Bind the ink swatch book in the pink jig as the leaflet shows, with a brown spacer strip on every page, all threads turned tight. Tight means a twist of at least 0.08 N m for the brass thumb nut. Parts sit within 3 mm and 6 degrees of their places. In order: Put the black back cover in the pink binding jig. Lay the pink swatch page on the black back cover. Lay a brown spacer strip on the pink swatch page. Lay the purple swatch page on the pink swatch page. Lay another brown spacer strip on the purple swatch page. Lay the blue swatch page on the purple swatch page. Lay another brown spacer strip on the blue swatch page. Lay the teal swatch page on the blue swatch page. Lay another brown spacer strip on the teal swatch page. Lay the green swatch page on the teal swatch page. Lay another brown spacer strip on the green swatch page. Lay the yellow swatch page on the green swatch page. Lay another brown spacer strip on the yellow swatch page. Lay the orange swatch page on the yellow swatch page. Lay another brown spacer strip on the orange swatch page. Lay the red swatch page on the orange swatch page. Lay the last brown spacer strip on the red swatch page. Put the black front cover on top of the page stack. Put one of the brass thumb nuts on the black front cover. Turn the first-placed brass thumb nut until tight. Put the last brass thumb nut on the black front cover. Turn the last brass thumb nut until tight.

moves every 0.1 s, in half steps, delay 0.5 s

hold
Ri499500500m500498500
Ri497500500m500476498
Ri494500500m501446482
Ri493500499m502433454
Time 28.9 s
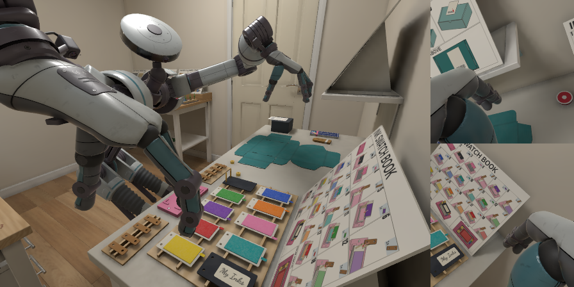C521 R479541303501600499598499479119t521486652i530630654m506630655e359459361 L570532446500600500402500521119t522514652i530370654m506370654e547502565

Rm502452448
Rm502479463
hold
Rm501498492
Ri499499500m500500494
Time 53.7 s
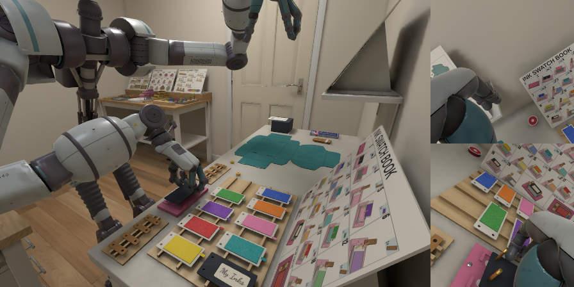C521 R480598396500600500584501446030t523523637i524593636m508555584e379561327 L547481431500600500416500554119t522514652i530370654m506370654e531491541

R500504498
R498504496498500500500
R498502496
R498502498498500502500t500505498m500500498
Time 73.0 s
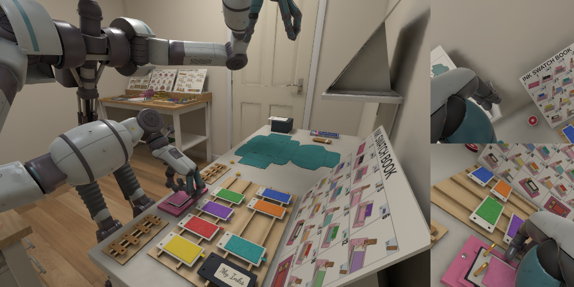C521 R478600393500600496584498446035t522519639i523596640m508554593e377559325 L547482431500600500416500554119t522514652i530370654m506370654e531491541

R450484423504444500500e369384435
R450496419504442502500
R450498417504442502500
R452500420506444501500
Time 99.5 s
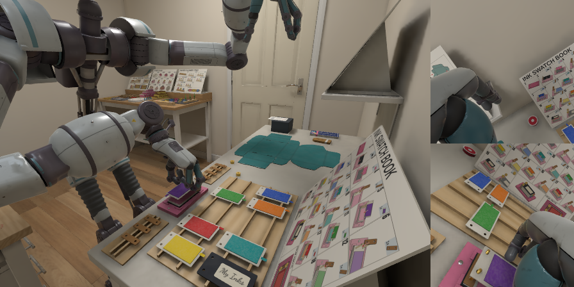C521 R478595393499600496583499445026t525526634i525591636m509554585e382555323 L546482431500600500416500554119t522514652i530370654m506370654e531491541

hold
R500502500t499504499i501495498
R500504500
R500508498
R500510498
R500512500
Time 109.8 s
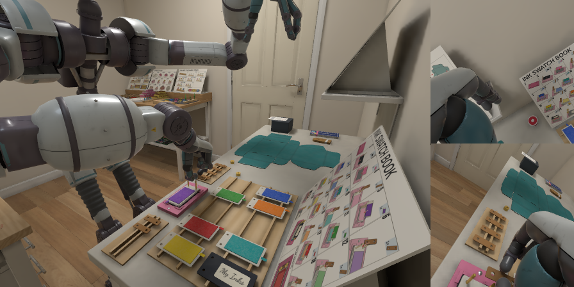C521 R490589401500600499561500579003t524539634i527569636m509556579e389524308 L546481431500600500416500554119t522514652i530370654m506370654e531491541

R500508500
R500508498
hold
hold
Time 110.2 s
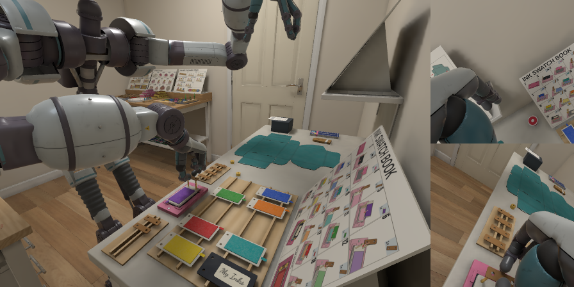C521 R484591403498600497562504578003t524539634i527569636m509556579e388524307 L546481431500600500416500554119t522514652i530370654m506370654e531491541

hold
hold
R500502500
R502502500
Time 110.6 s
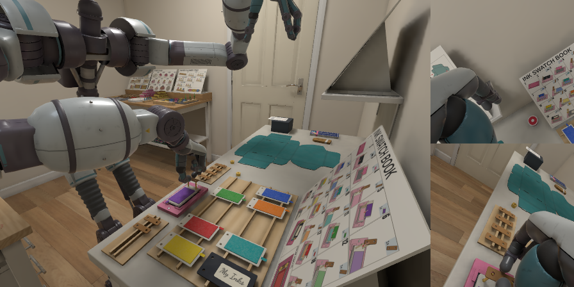C521 R484593402499600497562503578003t524539634i527569636m509556579e387524307 L546481431500600500416500554119t522514652i530370654m506370654e531491541

R502504502
hold
R498502502
R498502500
hold
R500504498
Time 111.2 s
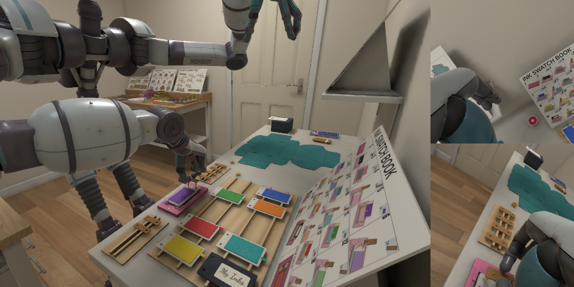C521 R485593402499600497562503578003t524539634i527569636m509556579e387525308 L546481431500600500416500554119t522514652i530370654m506370654e531491541

R500504500
R500504500
hold
hold
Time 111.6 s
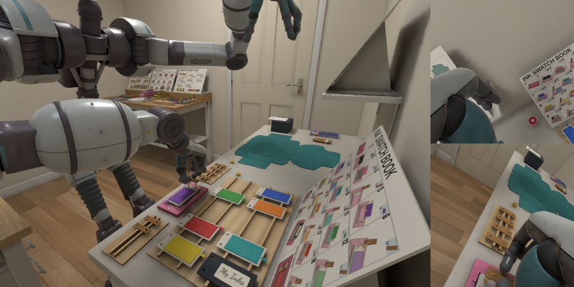C521 R485593403499600497562503578003t524539634i527569636m509556579e388525308 L546481431500600500416500554119t522514652i530370654m506370654e531491541

hold
R502506500
R502514498
R502518498
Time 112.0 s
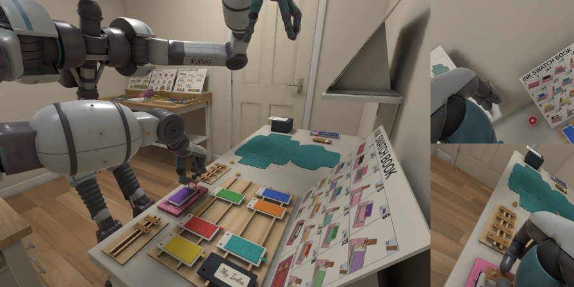C521 R485594403499600497562503578003t524539634i527569636m509556579e387525308 L546482431500600500416500554119t522514652i530370654m506370654e531491541

R500516498
R500516500
R500516500
hold
hold
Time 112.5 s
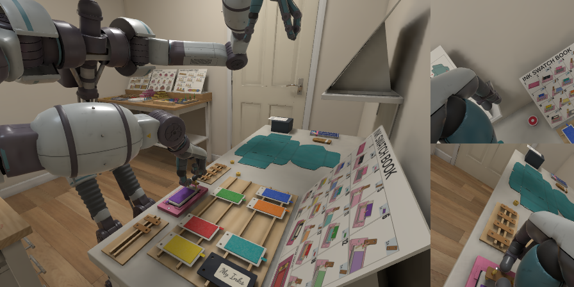C521 R485596402498600497562503578003t524539634i527569636m509556579e387526308 L546482431500600500416500554119t522514652i530370654m506370654e531491541

R500500502
hold
Rt502506498i501495498
Rt500502499i500498499
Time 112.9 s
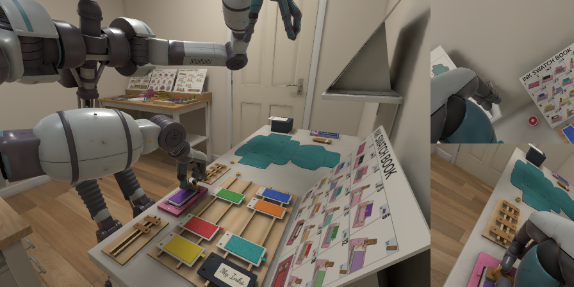C521 R485599402498600497562503578003t524539634i527569636m509556579e387528309 L546481431500600500416500554119t522514652i530370654m506370654e531491541

R500498500t500499500i500501500
hold
Rt500498500i500502500
Rt500497500i499505500m500499504
Rt500495499i499509499m500498509
Rt501493499i499511499m500498509
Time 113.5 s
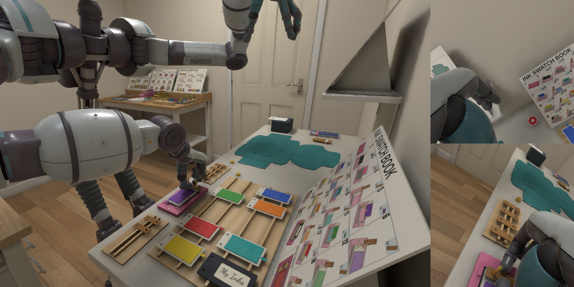C521 R485600402498600497562503578003t524539634i527569636m509556579e387528309 L546481431500600500416500554119t522514652i530370654m506370654e531491541

Rt501491499i499511499m500499509
Rt500491500i498511500m500500503
Rt499490506i499511500m500500504
Rt496489512i498510506m500501505
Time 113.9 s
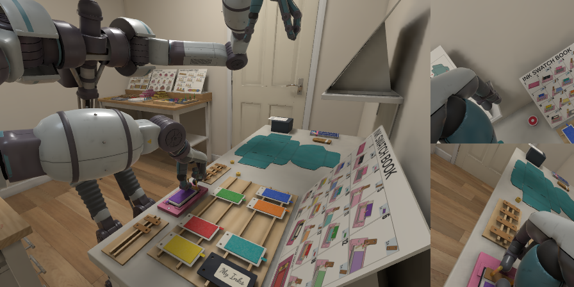C521 R485599402499600497562503578006t524537634i527572636m509556579e387528309 L546481431500600500416500554119t522514652i530370654m506370654e531491541

Rt498494507
R500504498t501498502m500501506
Rt500497500m500500501
Rt501496501m500500499
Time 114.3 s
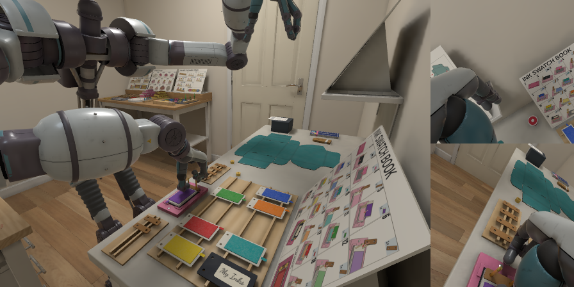C521 R485599403499600497562503578021t524528633i525585635m509554589e387528309 L546481431500600500416500554119t522514652i530370654m506370654e531491541

R500506498t499496502
R498504498t499495502
R498500498t498495502
R498488498t498494502
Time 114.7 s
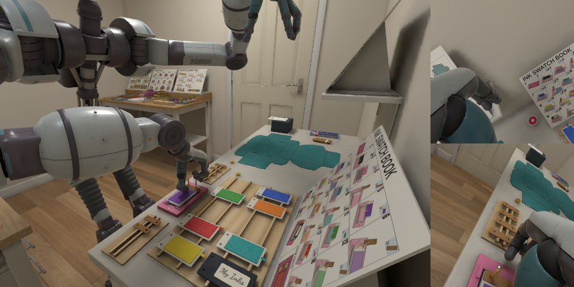C521 R485598403499600496562504578033t523522641i523595641m509555594e388527309 L546481431500600500416500554119t522514652i530370654m506370654e531491541

R500474498
R500462498t501500499
R504458500t502504497
R522460498t502504497e520476498
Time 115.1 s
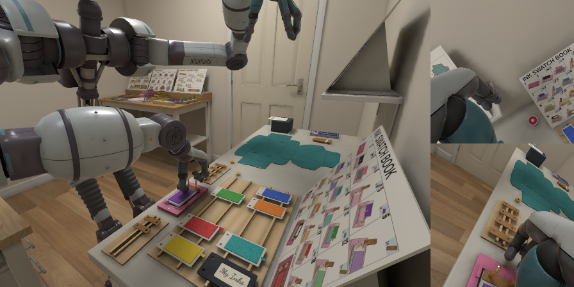C521 R485598403498600496562504578033t522521641i523595641m509555593e388527309 L546482431500600500416500554119t522514652i530370654m506370654e531491541

R546468493500498500500e536478502
R573480489500496500500e553486511
R595492485502496500500e566498522
R609498481502496500500e573500527
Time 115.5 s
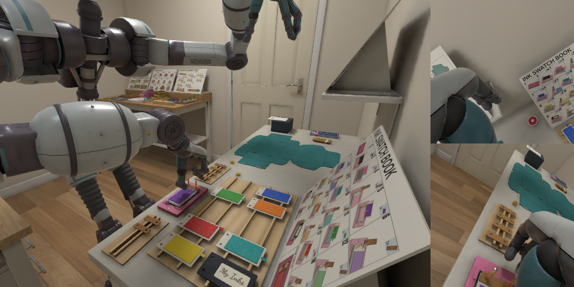C521 R485594402499600497562503578039t521516642i523595641m509555593e387525308 L546481431500600500416500554119t522514652i530370654m506370654e531491541

R613500483502496500500e576502533
R613500483500496498500e576504537
R611500483500496498500e574502539
R609502483500496498500e575504543
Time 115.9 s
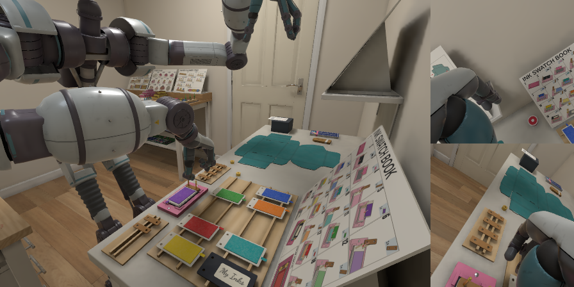C521 R493587401499600497561503579035t523520639i523595641m509555593e394522308 L546481431500600500416500554119t522514652i530370654m506370654e531491541

R611500483502496498500e573502547
R603506484502496498500e569504549
R589514485
R567528489498498496500
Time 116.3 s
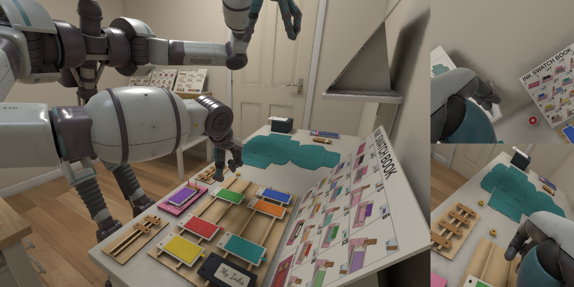C521 R517586397499600498559502581034t523520639i523595641m509555593e410522315 L547481431500600500416500554119t522514652i530370654m506370654e531491541

R547536491498498496500
R523540494
R510534497500498498500
R502520500
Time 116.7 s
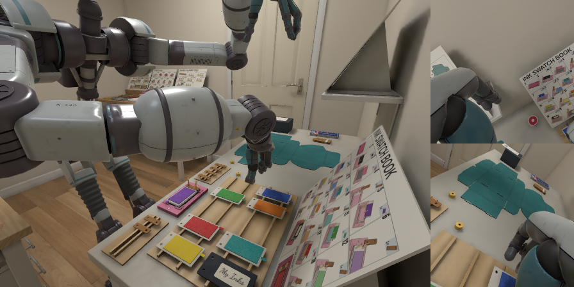C521 R539586393499600500556501583034t523520639i523595641m509555593e426523325 L547481431500600500416500554119t522514652i530370654m506370654e531491541

hold
hold
R494518501
R492534501
